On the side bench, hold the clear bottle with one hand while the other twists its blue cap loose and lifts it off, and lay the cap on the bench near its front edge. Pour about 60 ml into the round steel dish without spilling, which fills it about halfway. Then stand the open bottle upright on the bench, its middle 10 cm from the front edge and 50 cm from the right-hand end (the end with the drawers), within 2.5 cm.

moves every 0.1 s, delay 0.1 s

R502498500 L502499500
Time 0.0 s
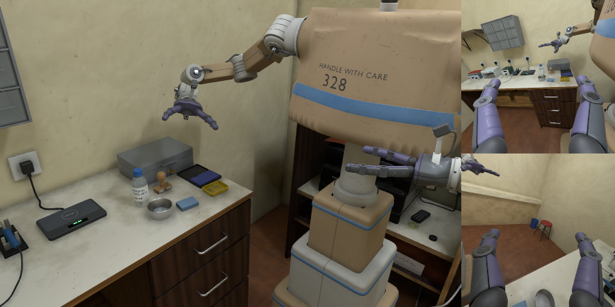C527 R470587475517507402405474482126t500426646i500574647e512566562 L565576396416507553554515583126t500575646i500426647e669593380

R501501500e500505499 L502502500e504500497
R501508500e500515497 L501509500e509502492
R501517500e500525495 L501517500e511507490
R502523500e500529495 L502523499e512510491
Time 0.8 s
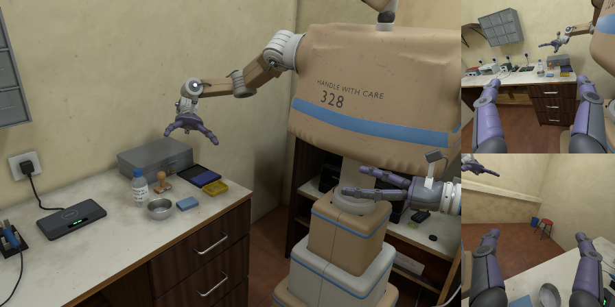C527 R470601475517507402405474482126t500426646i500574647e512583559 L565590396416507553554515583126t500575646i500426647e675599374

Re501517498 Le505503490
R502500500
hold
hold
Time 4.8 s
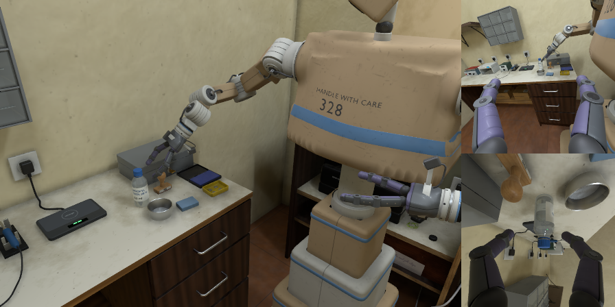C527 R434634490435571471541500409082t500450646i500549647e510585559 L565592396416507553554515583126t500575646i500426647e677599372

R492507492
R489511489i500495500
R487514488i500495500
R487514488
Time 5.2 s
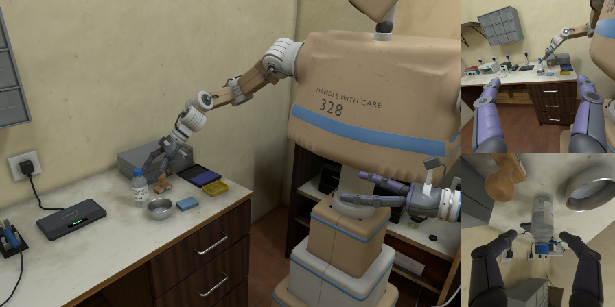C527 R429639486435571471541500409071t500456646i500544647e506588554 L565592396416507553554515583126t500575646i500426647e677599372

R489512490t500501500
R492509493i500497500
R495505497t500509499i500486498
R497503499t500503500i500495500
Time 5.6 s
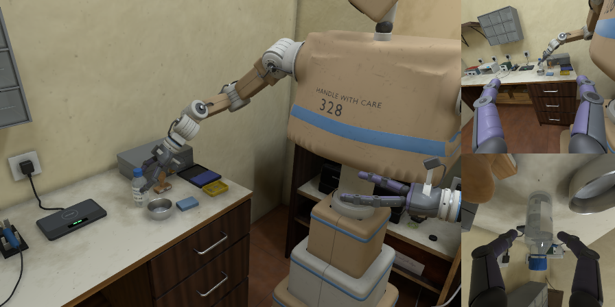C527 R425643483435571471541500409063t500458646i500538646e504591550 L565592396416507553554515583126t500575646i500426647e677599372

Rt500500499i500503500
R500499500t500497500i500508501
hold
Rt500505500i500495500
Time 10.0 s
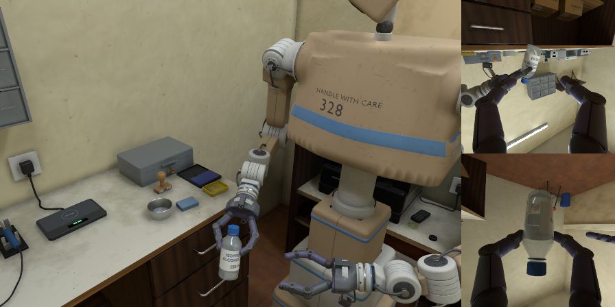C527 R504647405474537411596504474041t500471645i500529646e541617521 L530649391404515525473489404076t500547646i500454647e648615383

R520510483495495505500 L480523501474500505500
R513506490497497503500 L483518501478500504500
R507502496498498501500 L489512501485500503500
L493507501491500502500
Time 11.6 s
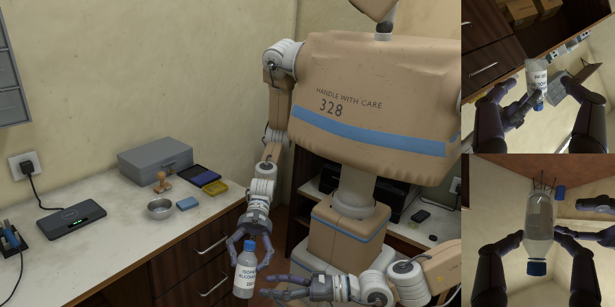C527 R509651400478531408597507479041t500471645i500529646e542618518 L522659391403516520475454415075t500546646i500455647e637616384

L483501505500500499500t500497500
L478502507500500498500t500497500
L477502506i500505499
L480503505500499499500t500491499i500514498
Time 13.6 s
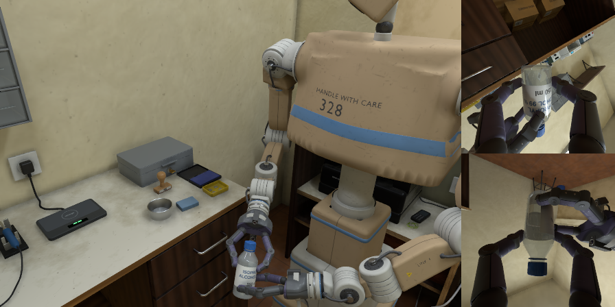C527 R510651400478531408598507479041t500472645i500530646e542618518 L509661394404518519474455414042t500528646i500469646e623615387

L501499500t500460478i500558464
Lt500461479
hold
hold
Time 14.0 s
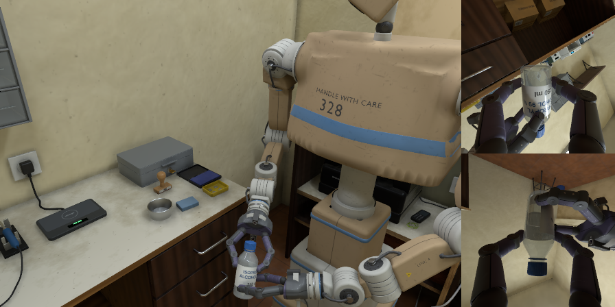C527 R510651400478531408598507479041t500472645i500530646e542618518 L509661394404518520474455414041t500527645i500469646e623615387

Rt500513497i500479495
Rt500499500i500499500 L502499500500500500500
Rt500498500i500502500
Rt500496500i500504500
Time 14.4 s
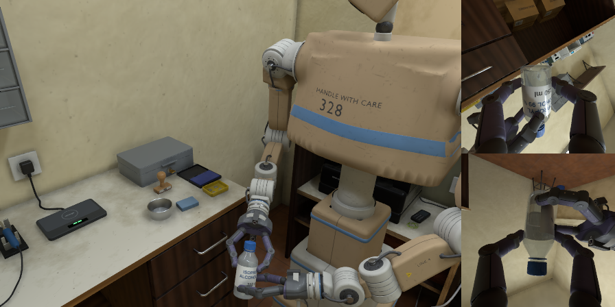C527 R509651400478531408598507479045t500470645i500532647e542618518 L509661394404518520474455414041t500526645i500469646e623615387

Rt500490500i500509500 L501498501
Rt500489501i500510500
hold
Ri500503500
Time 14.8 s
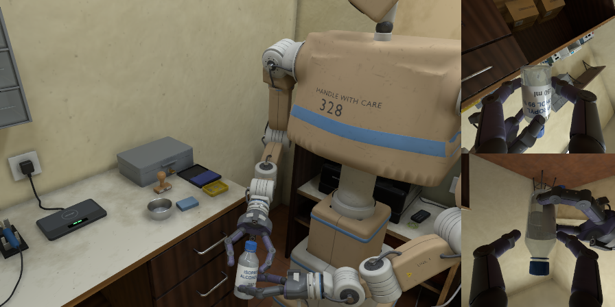C527 R509651400478531408597507479065t500460646i500541647e542618518 L509661394404518520474455414041t500526645i500469646e623615387

Rt500499500
Ri500499500
R501498501501500500500
R501496502504500499500
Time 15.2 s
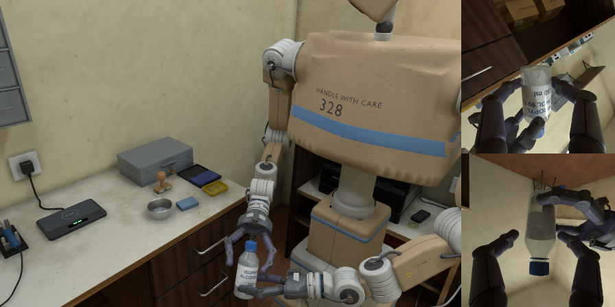C527 R509651400478532408597507479066t500459646i500541647e542618518 L509661394404518520474455414041t500526645i500469646e623615387

R501493502507500498500
R502489503511500497500
R502487504514502494500
R502486504514504489500
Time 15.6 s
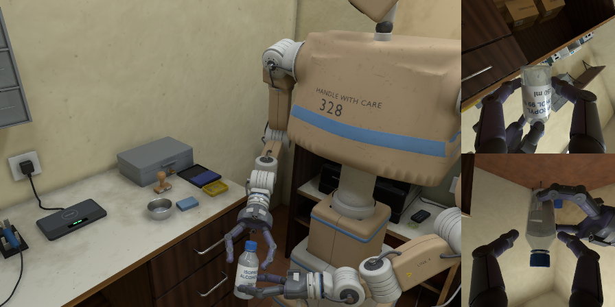C527 R510648401479546414598505479066t500459646i500541647e542618517 L509661394404518520474455414041t500526645i500469646e623615387

R502486504512509482500t500505500i500495500
R502488504509516476500e514503476
R502490504506523469500t500505500i500495500e524501471
R502492503502529465500t500505500i500495500e530498468
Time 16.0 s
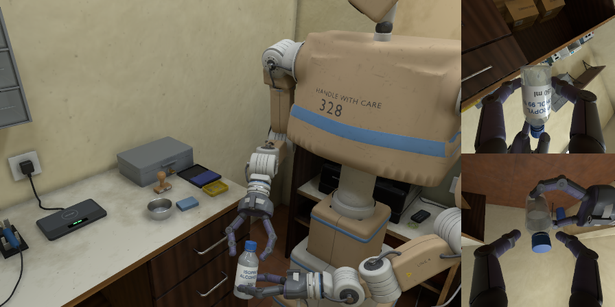C527 R510643403481564426587477458057t500463646i500537647e548619508 L509661394404518520474455414041t500526645i500469646e623616387

R502493502501533464500t500505500i500495500e525496470
R502493502501535464500t500504499i500494499e501499479
R501492502500537464500t500512497i500482496e472504488
R500494503500537467500t500501500i500499500
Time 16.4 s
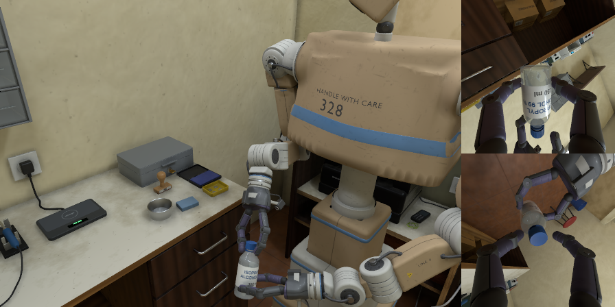C527 R511641404483574435535443425042t500470645i500529646e550619499 L509661394404518520474455414041t500526645i500469646e623615387

R500495503500539467500t500498501
R500495503500540468500
R500496502498541469500
R501496501496543469500t500499500
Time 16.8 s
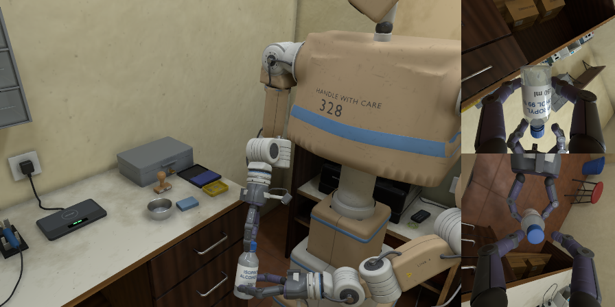C527 R511640405485581444462443427046t500469646i500531646e528619495 L509661394404518520474455414041t500526645i500469646e624616387

R502497501496542471500
R501497501496542472500
R500497501495542472500
R501498500495543473500
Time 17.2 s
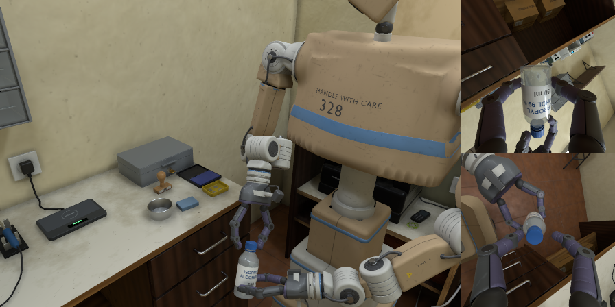C527 R511639405486584448409468472047t500468646i500531646e520617491 L509661394404518520474455414041t500526645i500469646e624616387

R501498500496543474500
R501497501496544474500
R501497501495544474500
R501498501495545474500e494496493
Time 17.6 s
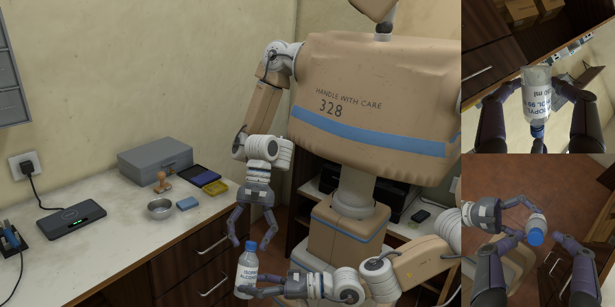C527 R511639405486586451407505535047t500468646i500531646e512613487 L509661394404518520474455414041t500526645i500469646e624616387

R501498501496541476500e498498495
R501497500497538479500
R501498500498531484500e499498496
R501498501498522489500
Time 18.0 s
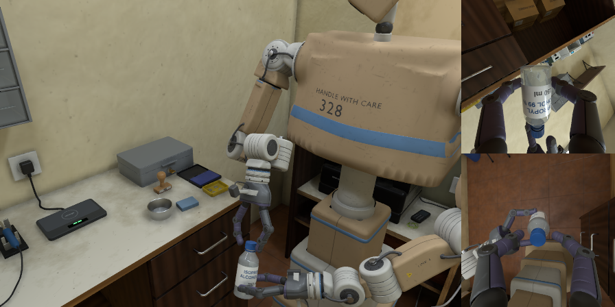C527 R511639405487588454444531577047t500468646i500531646e510612485 L509661394404518520474455414041t500526645i500469646e624616387

R502498501498512493500
R501498501499505497500
R501499501
hold
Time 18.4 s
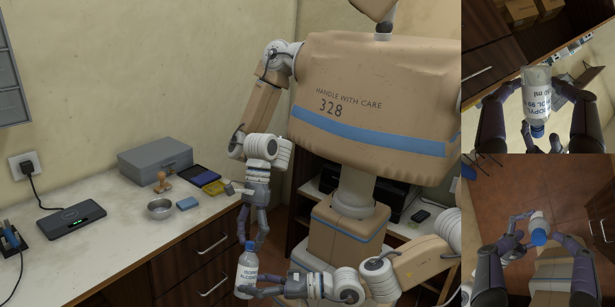C527 R511638405488588455455536582047t500468646i500531646e511612485 L509661394404518520474455414041t500526645i500469646e623615387

hold
hold
hold
hold
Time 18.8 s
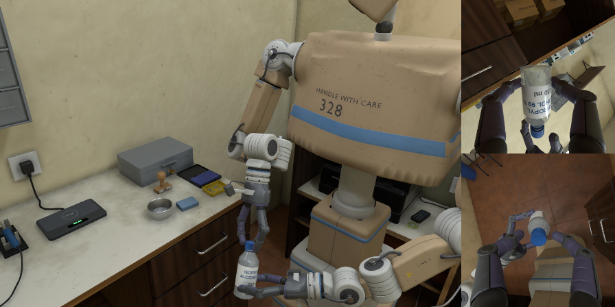C527 R511639406488588455455536582047t500468646i500531646e511612485 L509661394404518520474455414041t500526645i500469646e623615387

R502498501
hold
Lt500462481i500558464
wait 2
R503500501500501502500
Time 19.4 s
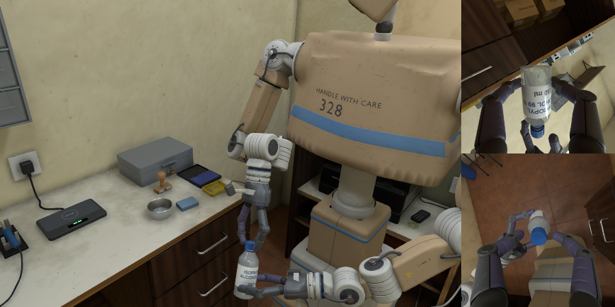C527 R511638406488588455455536582047t500468646i500531646e510612485 L509661394404518520474455414041t500526645i500469646e623615387

R506501502500502503500t500505500i500495500
hold
R503499501500500501500t500505500
Rt500505500i500495500
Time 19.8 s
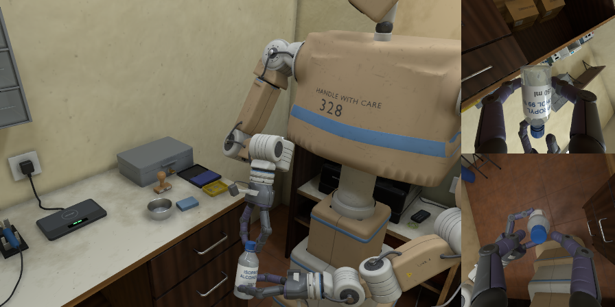C527 R513639406484588455455534583039t500472646i500528646e508611486 L509661394404518520474455414041t500526645i500469646e623615387

Rt500505500i500495500
Rt500505500
Rt500505500i500495500
Rt500505500i500496500
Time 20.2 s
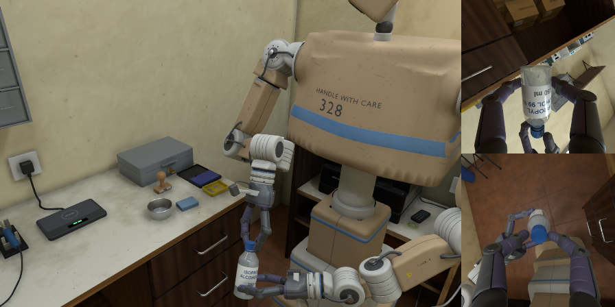C527 R513639406484588455455534582028t500478646i500523646e508611486 L509661394404518520474455414041t500526645i500469646e623615387

Rt500505500i500495500
Rt500503499i500496499
Rt500509496i500486495
Rt500515493i500477490
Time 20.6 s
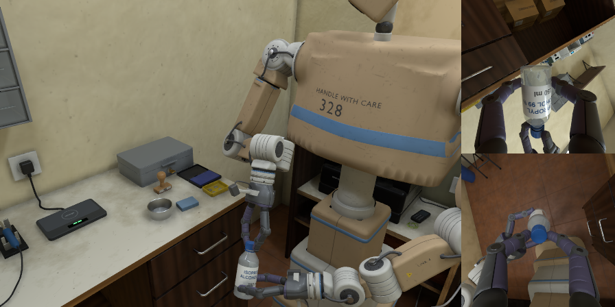C527 R513639406484588455455534582024t500481646i500521647e508611486 L509661394404518520474455414041t500526645i500469646e623615387

Rt500517493i500474489
hold
hold
R501498501501497502500t500526487i500462479
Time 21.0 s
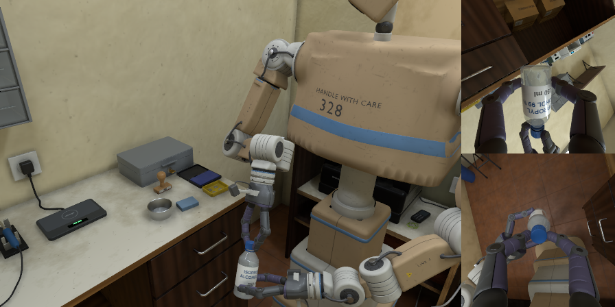C527 R513639406484588455455534582021t500482645i500520646e508611486 L509661394404518520474455414041t500526645i500469646e624615387

R501498501501494504500t500537477i500449463
R501498501501492504500t500537476i500449461
R501498501501491504500t500537476i500448461
R501498501502491505500t500533480i500451466
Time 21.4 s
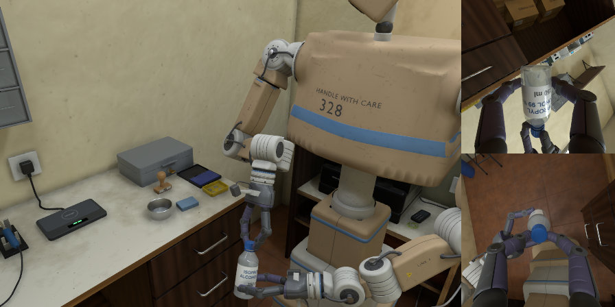C527 R513639406484588455447531579019t500484645i500519646e508611486 L509661394404518519474455414041t500526645i500469646e624615387

R501498501502491505500t500536478i500448461
R501498501502490505500t500536477
R502498501501489505500
R502498501502488506500
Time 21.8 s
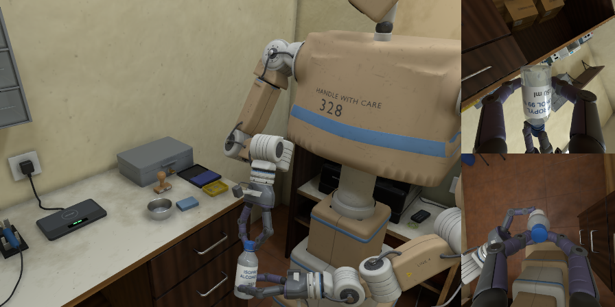C527 R513639406484588455435525572019t500484645i500519646e509612487 L509661394403518519475455414041t500526645i500469646e624616387

R501497501502487507500
R501497500502485508500
R501498500503482509500
R501498501504479511500
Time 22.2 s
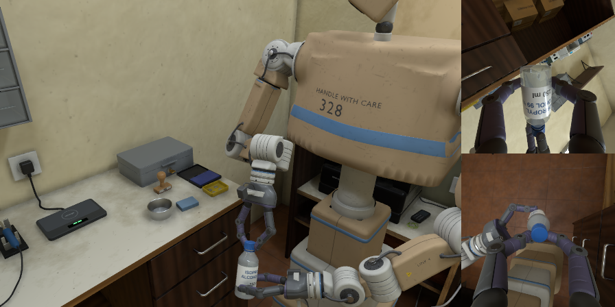C527 R513639406484588455421516559019t500484644i500520646e510612487 L509661394403517519475456414040t500526645i500469646e624616387

R501498501505475513500
R501496500505470515500t500530481i500452463
R501496500506466518500t500524485i500461469
R500497500507460521500t500491507i500505505
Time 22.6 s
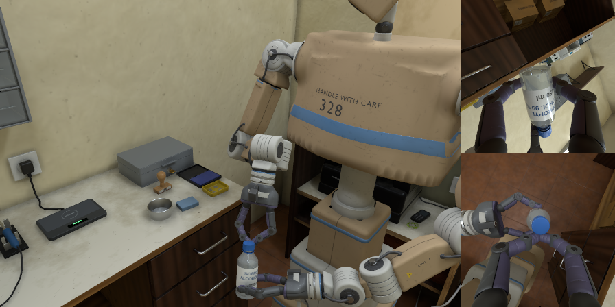C527 R513639406484588456403495524000t500497639i500506641e512613489 L509661394403518519475457413039t500527645i500471646e624615387

R500497500507456522500t500492507i500505505
R501497499508454523500t500495505i500503504
R500497499508453524500t500501502i500501503
R500497499506461520500t500504500i500500502
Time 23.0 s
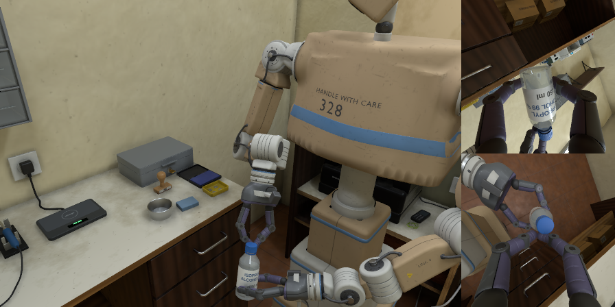C527 R513639406484588456415465461000t500489646i500504644e516615491 L509661394404518520474457413039t500527645i500471645e623615386

R501497499503480510500t500505500i500500502
R501498500t500512494i500486493
Rt500527484i500467477
R501499501500500500500t500530481i500463472 L501499501500500500500
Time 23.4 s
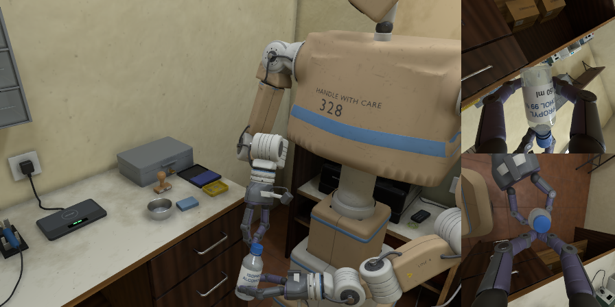C527 R513639406484588455434457439000t500492646i500503645e518616491 L509661394404518520474456414039t500527645i500471646e623615387

Rt500520487i500473481
Rt500494497i500503497 L500498500
R501498500t500469500i500533502 L500498500
Rt500464501i500541503
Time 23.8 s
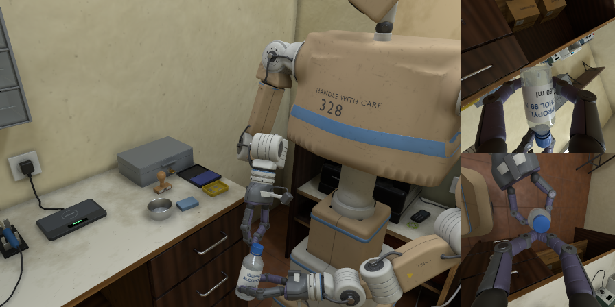C527 R513639406484588455434457438000t500489644i500503643e518616491 L509661394404518520474457414039t500526645i500471646e623615386

Rt500472501i500540503
Rt500488500i500526499
Rt500498500i500508499
Ri500499500
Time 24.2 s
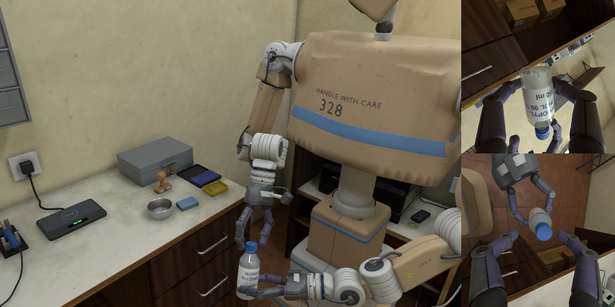C527 R513639406484588455434457438072t500457646i500546646e518616491 L509661394404518520474457414039t500526645i500471646e623615387

Ri500495500
hold
hold
Rt500501500i500498500
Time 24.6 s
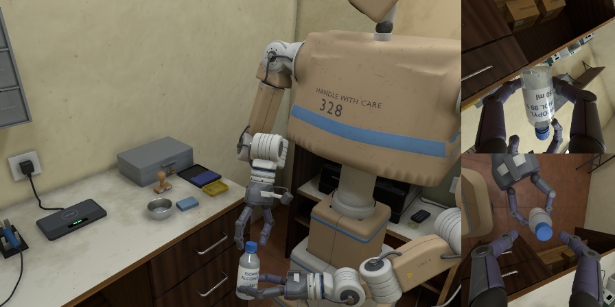C527 R513639406484588455434457439069t500457646i500543646e518616491 L509661394404518520474456414039t500526645i500471646e623615387

Rt500502500i500497500
Rt500506500i500491500
Rt500501500i500499500
Rt500508499i500488499
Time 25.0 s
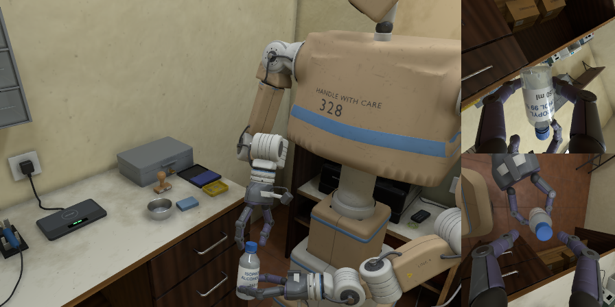C527 R513639406484588455434457439060t500461646i500538646e518616491 L509661394404518520474456414039t500526645i500471646e623615387

Rt500501500i500501500
R501497501500501500500
R501496502499503499500t500502501i500500501
R501495502498511494500t500504500i500493500
